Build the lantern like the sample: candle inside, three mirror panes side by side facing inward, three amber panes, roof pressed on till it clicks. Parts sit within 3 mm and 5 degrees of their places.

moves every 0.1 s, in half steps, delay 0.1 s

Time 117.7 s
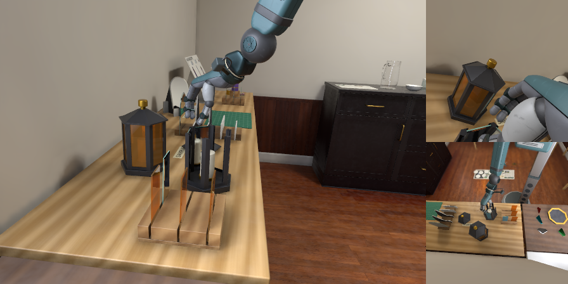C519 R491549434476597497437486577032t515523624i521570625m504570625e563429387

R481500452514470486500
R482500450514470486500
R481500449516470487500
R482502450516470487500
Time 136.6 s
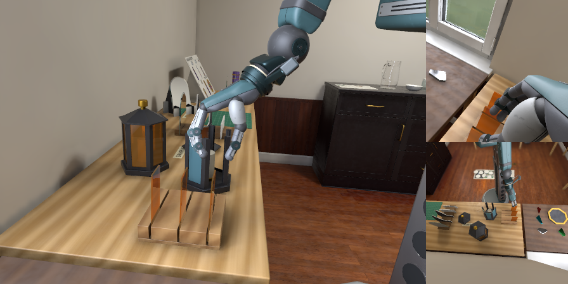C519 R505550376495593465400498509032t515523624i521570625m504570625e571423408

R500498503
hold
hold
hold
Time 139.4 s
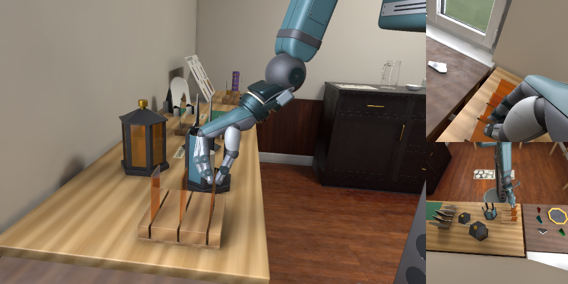C519 R504561376494593464401497511000t515540624i519551625m504552624e569433406

R501424499m501484491
R501406499
R500390500
R500384500
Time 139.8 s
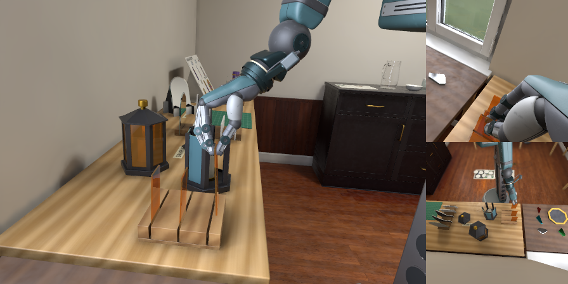C519 R504545376493593464401497511000t516540623i521551625m505552625e573419407

R494388506
R474418531500506500500
R451450562500512503500
R437480579499516504500
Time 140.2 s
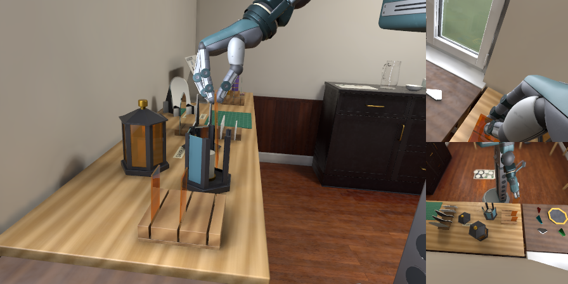C519 R500522380492593465401497514000t516540623i521551625m505552625e579401413

R436492583500516506500
R447498572501512504500
R461500552501508504500
R478500529500506503500
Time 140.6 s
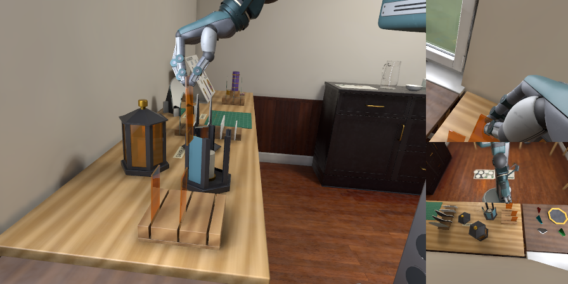C519 R489521394486593466403494523000t516540623i521551625m505552625e576404419

hold
hold
hold
hold
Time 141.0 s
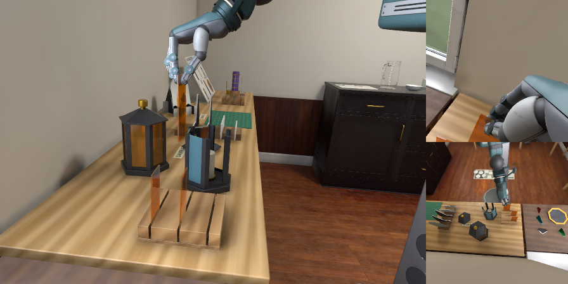C519 R486521398484593466404493525000t516540623i521551625m505552625e575405421

hold
B496500496
B488500488
B479500478
R501498499 B471501468
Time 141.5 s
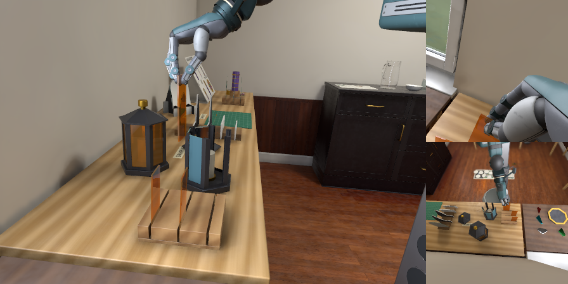C519 R486521399484593466404493527000t516540623i521551625m505552625e576405420

B464501459
B456502452
R500500500 B449503447
B443503440
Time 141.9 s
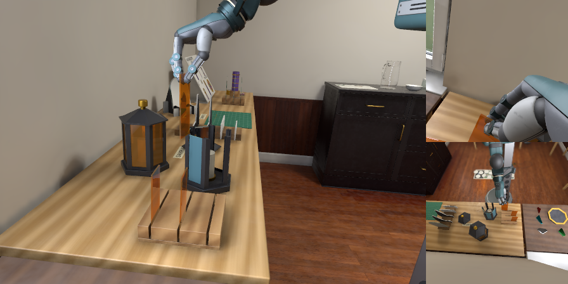C519 R488521403480593468407493537000t516540623i521551625m505552625e579405414

B438504437
R501500501 B434504431
B431505428
B429505426
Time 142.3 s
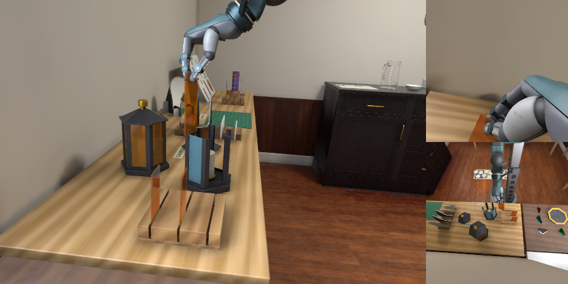C519 R491521409474593472416493554000t516540623i521551625m505552625e583405403

B427505425
B428505426
R499500501 B428505425
B430505427
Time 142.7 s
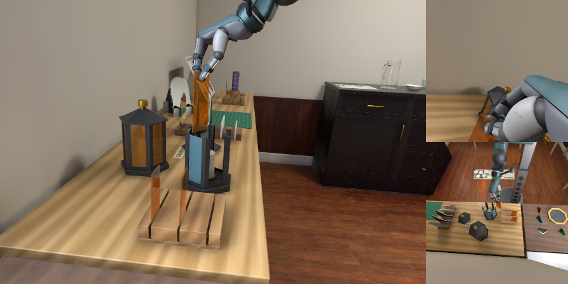C519 R496521414469593479430493571000t516540623i521551625m505552625e584405388

B434505431
Rt507540474m500483490 B437504435
B442504441
B448503447
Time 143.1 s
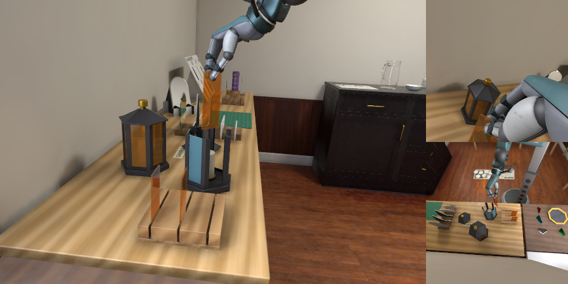C519 R502521419465593486447493584000t516540623i521551625m505552625e583405375

B454503452
R501500501 B461502461
R500500500 B469502469
B477501478
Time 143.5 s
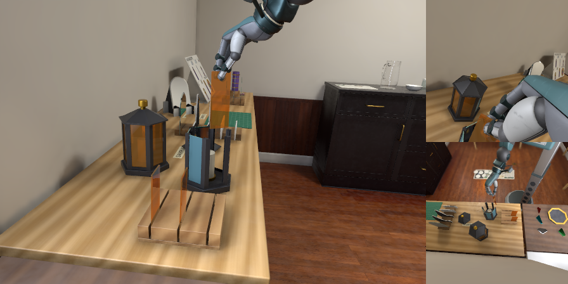C519 R506521421464593491460493591000t516540623i521551625m504551625e580405366

R500498500 B486501486
hold
hold
R501500501
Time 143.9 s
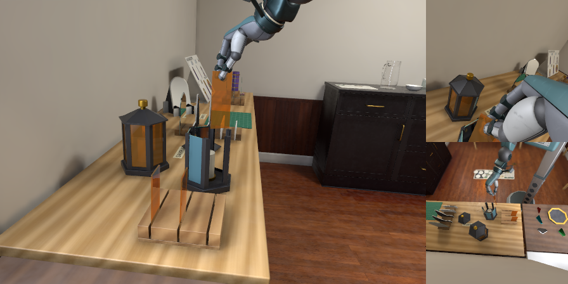C519 R507520420463593493463493593000t516540623i521551625m504551625e578405362

hold
hold
hold
hold
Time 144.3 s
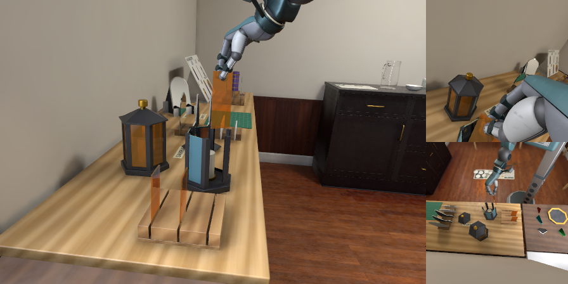C519 R507520421463593493463493593000t516540623i521551625m504551625e578405362

hold
hold
hold
R496504501504496499500t505540475i496468480
R493510504507490496500
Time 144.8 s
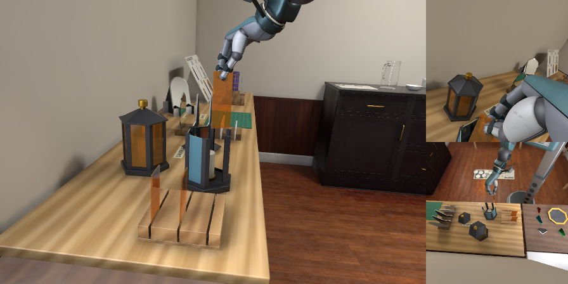C519 R507521421463593493464493593000t516540623i521551625m504551625e578405363

R490514504510488493500
R489514503510488493500
R493518501507492496500
R496520501504494499500
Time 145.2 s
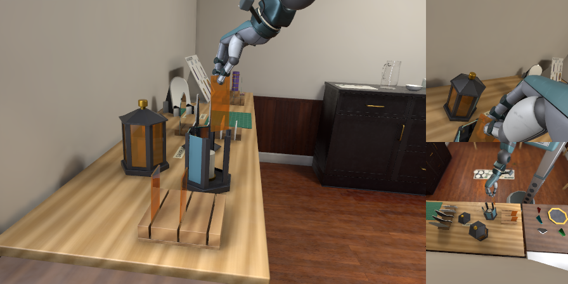C519 R506523422468594496456489589000t516540623i521551625m504551625e577408363

R497516500503498500500
R499514499
R497508497
R496504496500498500500
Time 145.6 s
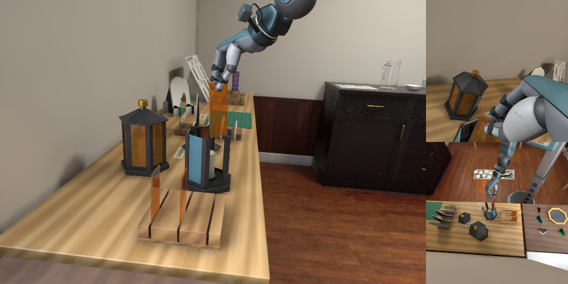C519 R505527422468595497454487588000t516540623i521551625m504551625e576411364

R496502496
R497502494
R499504496
R501508499
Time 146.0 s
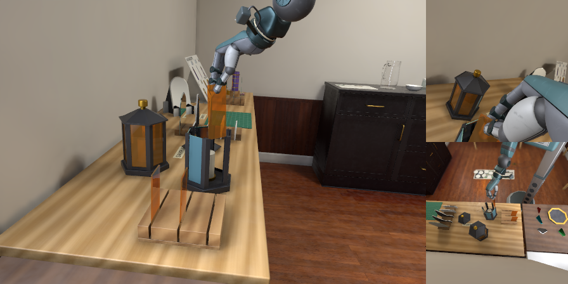C519 R504528422468595497453487588000t516540623i521551625m504551625e575412364

R503510503499502501500
R507510504500504503500
R506506503
hold
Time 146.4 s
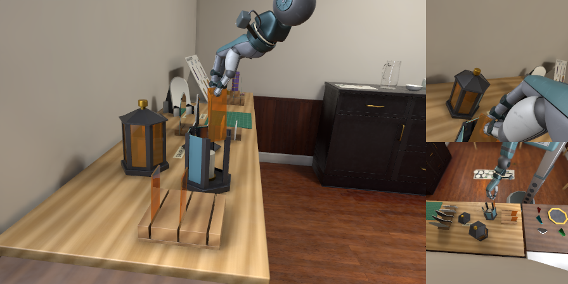C519 R505530422467595497455487588000t516540623i521551625m504551625e575413365

hold
R501522501499502501500
R504546501499504504500
R507562501500506506500
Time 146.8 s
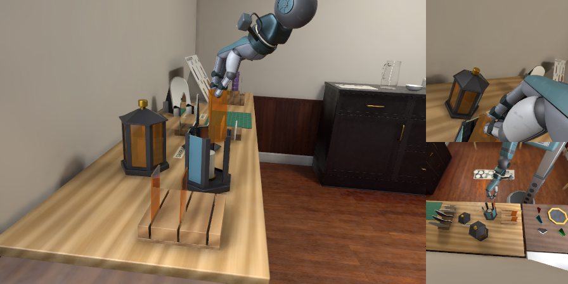C519 R505532422467594497456487589000t516540623i521551625m504551625e575414365

R507566501500504506500
R504574501499504504500
R503576500
R503570500
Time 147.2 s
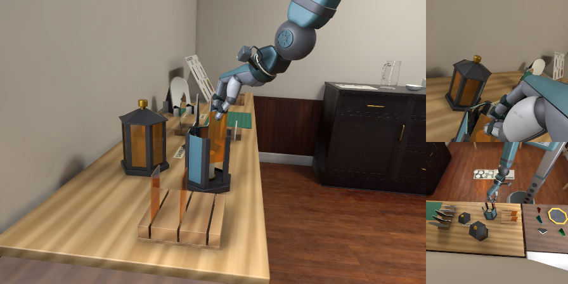C519 R506548422463593497459487590000t516540623i521551625m504551625e572430369

R501556501
R501542501
R501530501
R501516501
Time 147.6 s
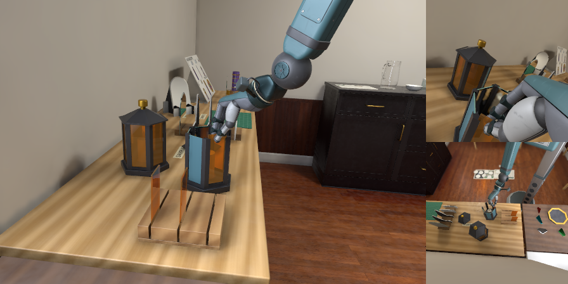C519 R506558422463593497459487590000t516540623i521551625m504551625e571438369

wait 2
Rt503532483i497475486m501488492
R500498500t501512496i499491497m500496498
Rt500499500i500501500m500501500
R500492500t500497500i500503500m499503500
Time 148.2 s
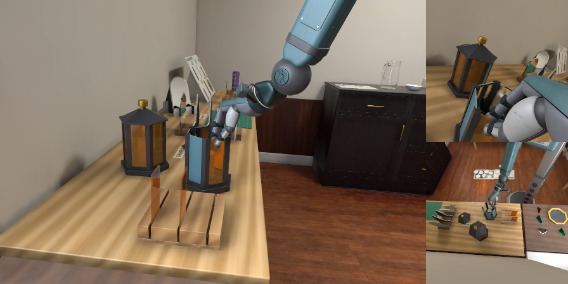C519 R506560422463593497459486590000t516539624i521552626m504552625e571439370

R500472500t500496499i500505499m500505499
R501452499501498499500t499484500i501522500m500518500
R500446489507490493500t499481500i500518499
R499456476511480486500t499488501i500512500m500512501
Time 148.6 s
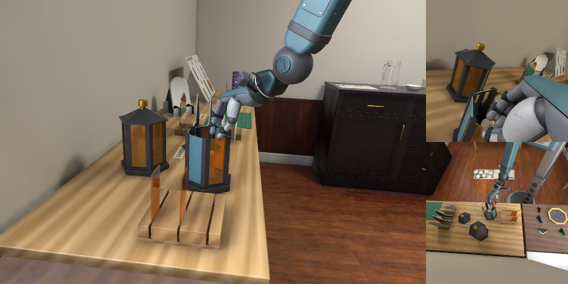C519 R506554422464593498458486590019t516529624i522565626m504563625e571434369

R496474470513474482500t500497500
R496492467514472480500t500502500i499499500
R498500466517472480500
R498500466517470480500
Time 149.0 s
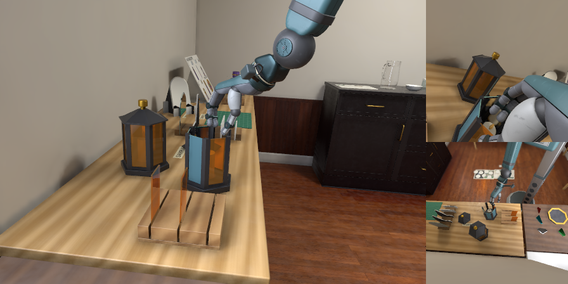C519 R506549416477597502440484579033t515522624i521571625m504570625e571427366

R498500466516470482500
R498500466516472482500
R498502466516470482500
R498502466516470482500
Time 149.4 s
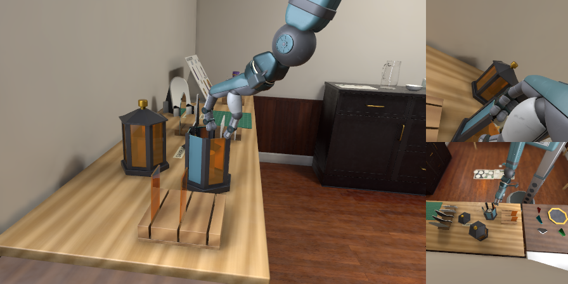C519 R506549410489599511423484562032t515523624i521570625m504570625e569424363

R498502466517470483500
R499502467517470483500
R498502466517470483500
R498502466516470485500
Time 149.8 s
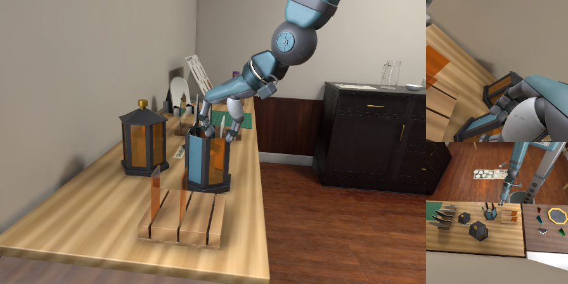C519 R506550404498598522410489541032t515523624i521570625m504570625e567422360

R500502466516472485500
R500502469514472486500
R500502475511478489500
R499500482509484492500
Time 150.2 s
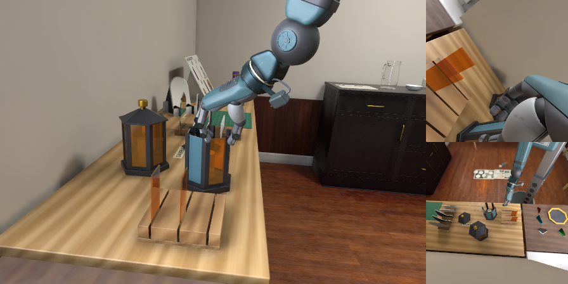C519 R507550397503594533402495521032t515523624i521570625m504570625e565421357

R499500490504492496500
hold
hold
R500498500500500500500
B499500500
